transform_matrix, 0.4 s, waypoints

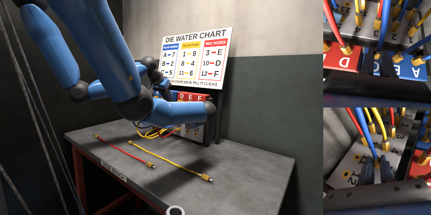R 643 -23 130, 40 81 -43, -8 49 87, 18. L 622 96 225, 63 9 -77, -16 99 -1, 18. Base. Camera 22 -603 384, 61 76 -22, 78 -62 1
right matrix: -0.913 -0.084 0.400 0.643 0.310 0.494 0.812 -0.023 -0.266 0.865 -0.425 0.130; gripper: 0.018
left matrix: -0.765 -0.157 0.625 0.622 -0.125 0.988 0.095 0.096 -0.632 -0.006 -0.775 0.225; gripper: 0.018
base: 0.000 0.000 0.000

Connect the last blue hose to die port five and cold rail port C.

right matrix: -0.907 -0.082 0.413 0.640 0.322 0.497 0.806 -0.024 -0.272 0.864 -0.424 0.129; gripper: 0.031
left matrix: -0.761 -0.162 0.628 0.619 -0.128 0.987 0.099 0.096 -0.635 -0.005 -0.772 0.226; gripper: 0.031
base: -0.001 0.000 0.000
